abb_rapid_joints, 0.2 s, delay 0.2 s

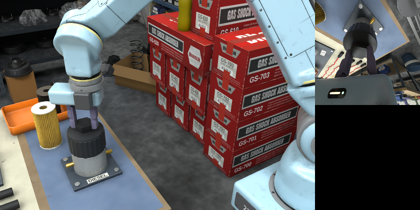R joints 52 27 20 105 -28 58 -97, 445 -293 134, 0 0 -100, -82 57 0, 35. Torso joints 469. Base. Camera 602 270 524, -42 -74 -52, -87 50 0
MoveAbsJ [52.1,27.4,20.1,104.5,-27.7,58.5,-97.0], vmax, fine, tool0;
g_MoveTo 34.6;
Set_torso [469.1];
Set_base [0.0,0.0,0.0];

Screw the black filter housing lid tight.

MoveAbsJ [41.5,27.2,7.7,103.4,-19.7,58.0,-51.5], vmax, fine, tool0;
g_MoveTo 0.1;
Set_base [0.0,0.1,0.0];
